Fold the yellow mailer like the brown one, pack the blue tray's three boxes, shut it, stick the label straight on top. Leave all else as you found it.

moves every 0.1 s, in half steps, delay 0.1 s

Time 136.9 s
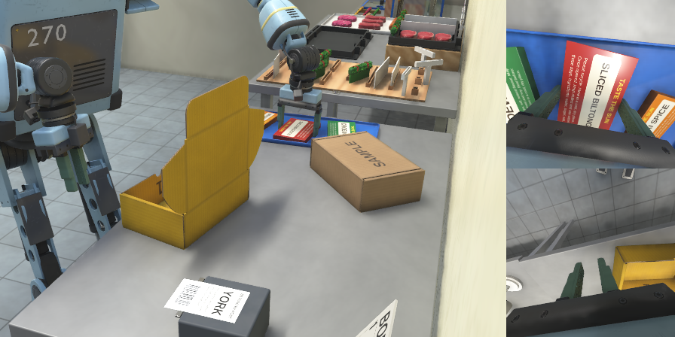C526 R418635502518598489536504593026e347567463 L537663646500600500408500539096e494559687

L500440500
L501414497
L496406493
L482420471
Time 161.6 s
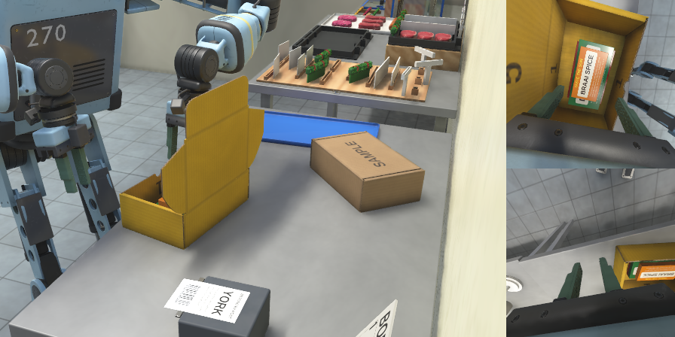C526 R420635502518598489537503593038e347567463 L470635538489598481414500552090e505568613

R593512517503514501500 L545472585454500532500e506498700
R592510515502514499500 L548476583454500532500e484492688
R582510514503514498500 L545480575457500529500
R574510512503512498500 L543486565462500526500
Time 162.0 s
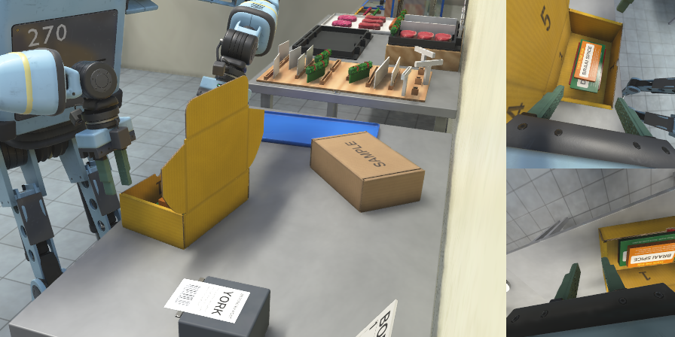C526 R441638506517598490547501588038e369571468 L481629559467578447414499552090e506567662

R559514508501510497500 L546488558463500524500e457510601
R533528503 L550492556463500524500e455518583
R511540498 L551494555465500522500e462516560
R507554496 L568490521474500514500e485520517
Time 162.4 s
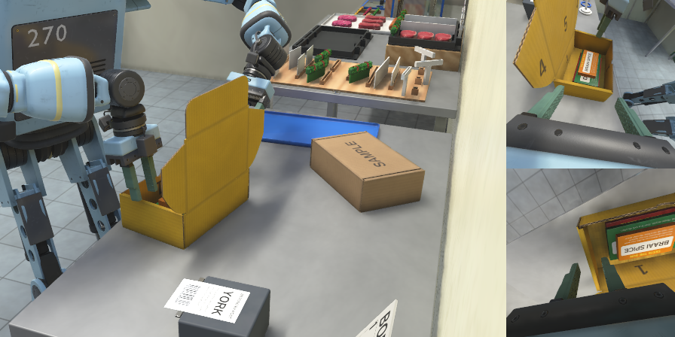C526 R450643507518598489551500586038e376574472 L493626572457555428414499551090e497570680

R508576495500500500469 L590494481
R509560492 L603496449
L608496434
R500502500 L594498431
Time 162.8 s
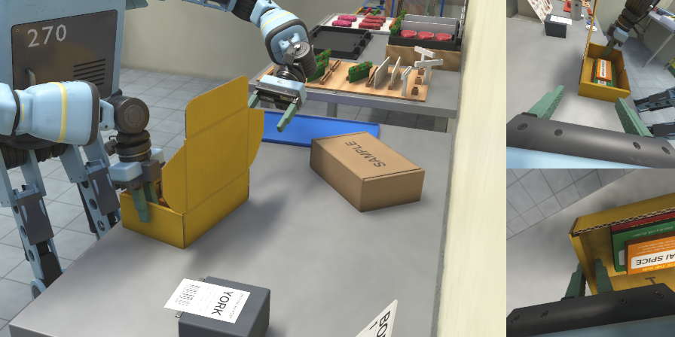C526 R451654506517598489551500586009e377580474 L515625564455550426414500551090e501577669

L572500431
R498502501 L531500426
R500506500 L485500424501500497500e510506444
R500508500 L450502458e504496491
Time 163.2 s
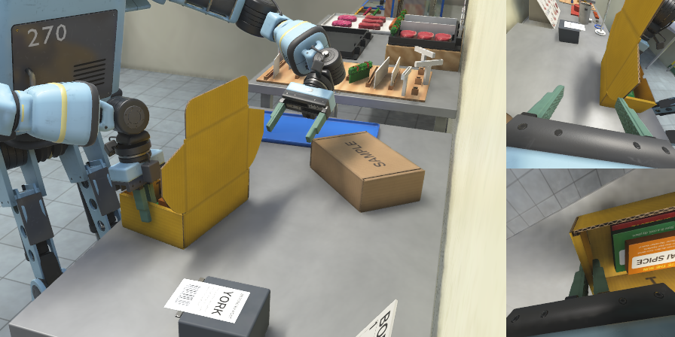C526 R451654506518598489551500586009e377580474 L522625548455550426414500552090e504581651

L432500505
L426502525
L419504514
L427498494
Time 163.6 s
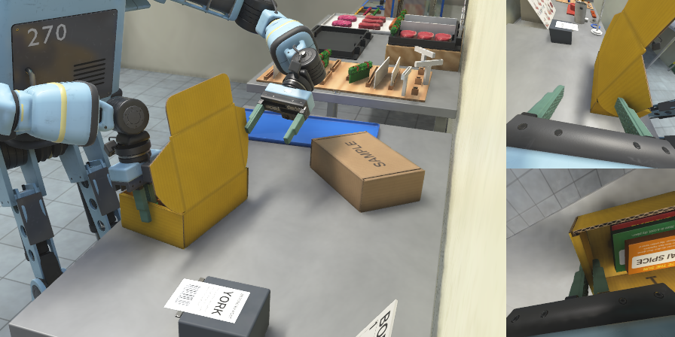C526 R451654506518598489551500586009e377580474 L508625550456550426414501551090e503580660

L434492478
L446486463
L458480453
L471480447
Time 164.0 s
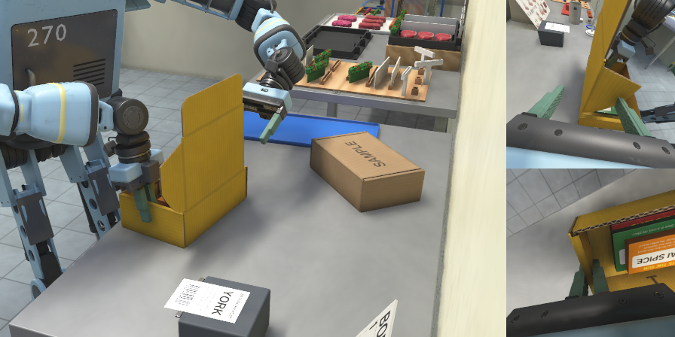C526 R451654506518598490551500586009e377580474 L497623545456550426414500552090e503580659

L482482445500500500460
L490488461500500500460
L497496483500498500460
L502500499500498500460
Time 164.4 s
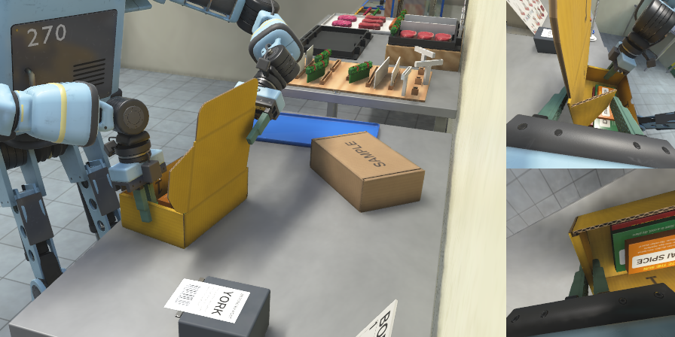C526 R451654506518598489551500586009e377580474 L493620535455550426414500552058e505580651

L503500501500500500490
L503500501500500500460
L500500500500500500460
L500500500500500500460
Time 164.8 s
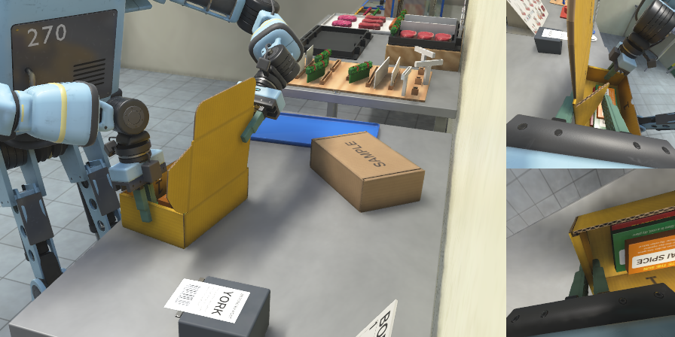C526 R451654506518598489551500586009e377580474 L494620536455550426414500552027e505580651

hold
hold
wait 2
R500500500500500500500
hold
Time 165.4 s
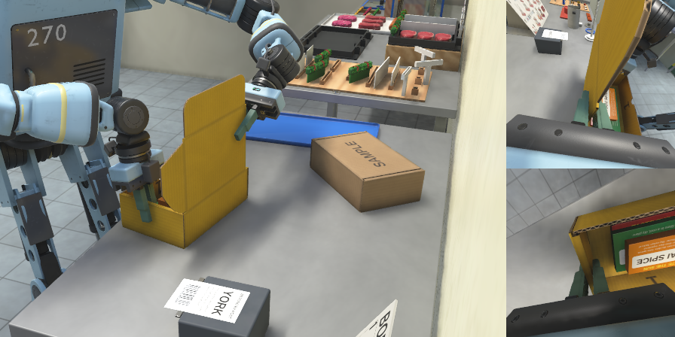C526 R451654506518598489551500586009e377580474 L494620535456550426414501552008e505580651

hold
hold
R500500500500500500531
hold
hold
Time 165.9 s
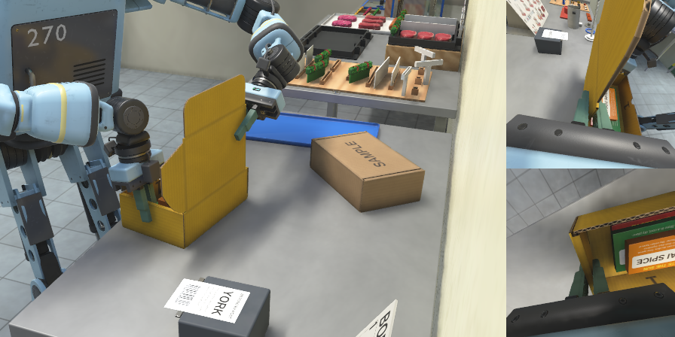C526 R451654506518598489551500586019e377580474 L494620536455550426414501552008e505580651

hold
hold
hold
R500494500
R494456502
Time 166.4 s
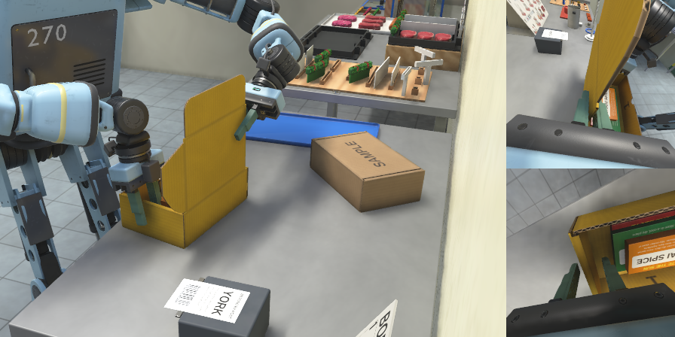C526 R451654506518598489551500586040e377580474 L494620536455550426414501552008e505580651

R490418495503502501540
R488418455514500500540
R485436413527496502540
R484442389536496501540
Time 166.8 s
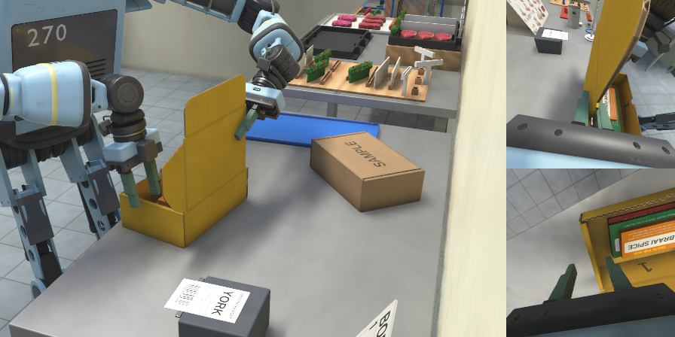C526 R449639500518598496550494586065e368571468 L494620536456550426414500552008e505580651

R487442385538496500537
R486442388536496501500
R491446392533496500500
R525466408521498499500
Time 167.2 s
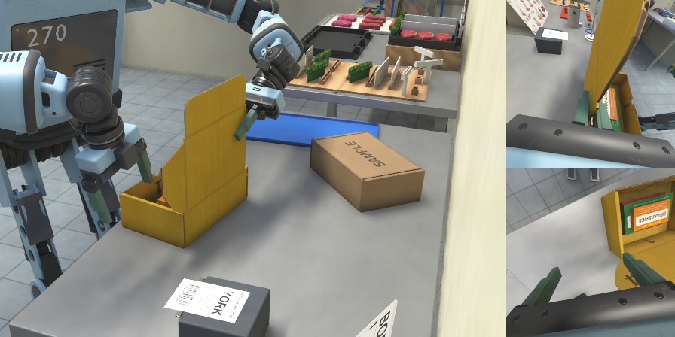C526 R446626475517596524548471583110e360567465 L494620536455550426414500552008e505580651

R560490431507498500500
R573500458
R570502484
R553502523
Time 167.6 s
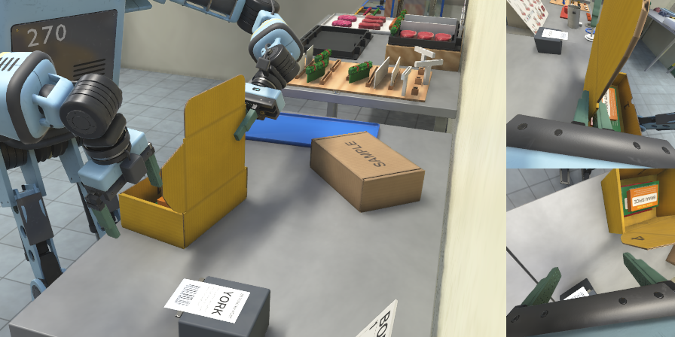C526 R456623462517594531547465581110e373566469 L493620535455550426414500552008e505580651

R533502560
R488502567
R443502560
R437502561
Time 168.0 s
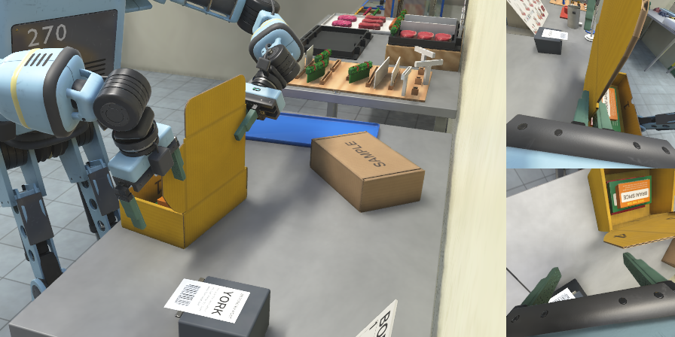C526 R460623473517594530547466581110e372567468 L494620535455550426414500552008e505580651

R456502573
R493502575
R523502566
R516508551 L492504503493496488500
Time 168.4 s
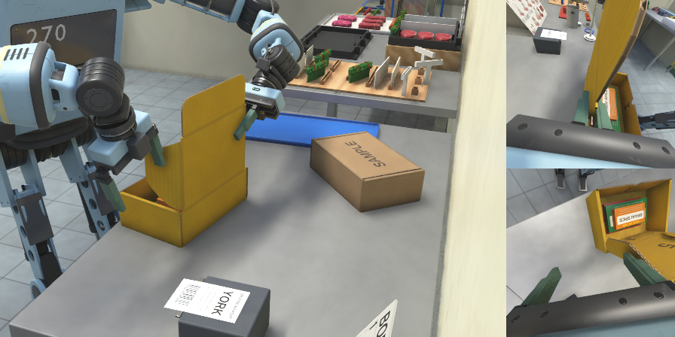C526 R454623487517594529547466581109e368568467 L494620536455550426415500552008e505580651

R486518535 L477506512481496470500
R465526527 L467510519474496459500
R463530521e471506492 L467514519475498457500
R473530517 L472516515477498460500
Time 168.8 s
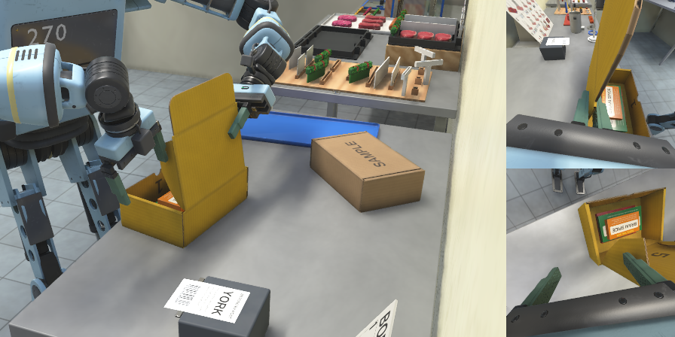C526 R451626494517594530547466581109e365570467 L489620538466549420416522550008e504579658

R480530513 L477518512479500466500
R481528512 L480518510481500470500e486520523
R483530511 L479518511481500470500e472544527
R483534511 L479522511480500468500
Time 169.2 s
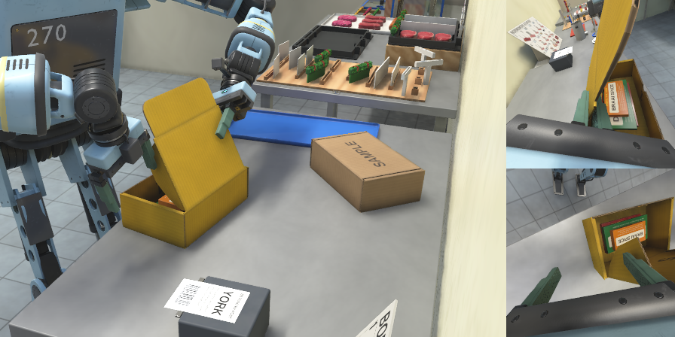C526 R445633497517594530547465581109e360572466 L483624542480542412428554543008e500582665

R481524507498500501500 L478522509479500466500
R468488490495500503500 L481520507481500470500
R458442475490500504500 L483518506484500475500
R458416479489500505500 L486518504485500476500
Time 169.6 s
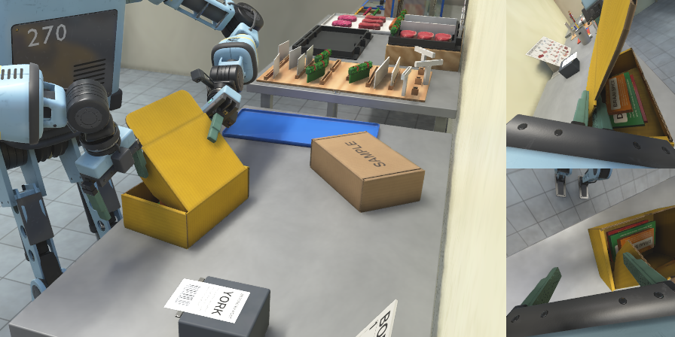C526 R440636498516595528547467582109e357573465 L480628544488534407441573535008e493593670

R466412498490500506500 L488516503486500478500e453550516
R476414518491500508500 L492510503
R486422535491500508500 L497504502495500496500
R506450558490500506500
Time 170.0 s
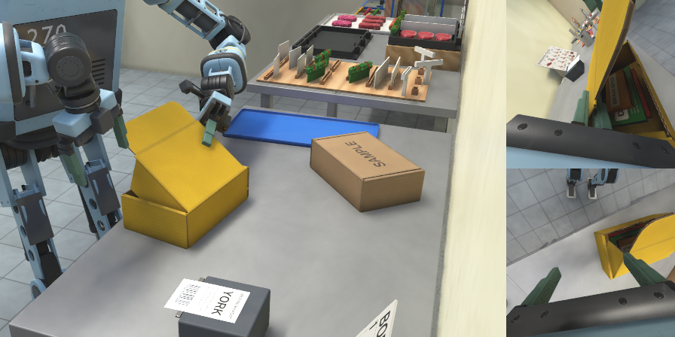C526 R432617497512597521549476584110e352563463 L477631545493529404453583528008e484601673

R522482580490500506500 L500500500
R532500591490500506500e591488521
R534504592490500506500
R533504590490500506500
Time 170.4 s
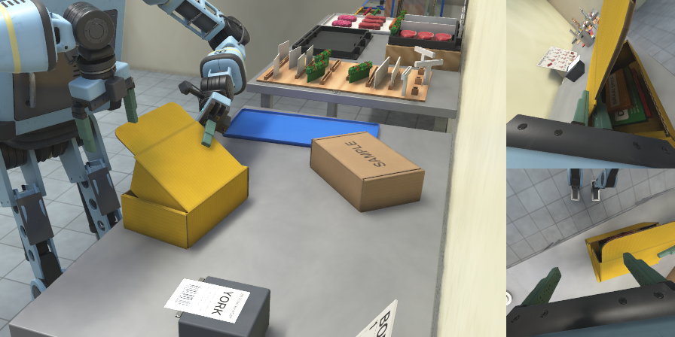C526 R437611515507599512550486586110e371558467 L477631545493528404453584528008e484602674

R533504590492500505500
R533506590492500505500
R533506590492500505500
R533504590490500504500
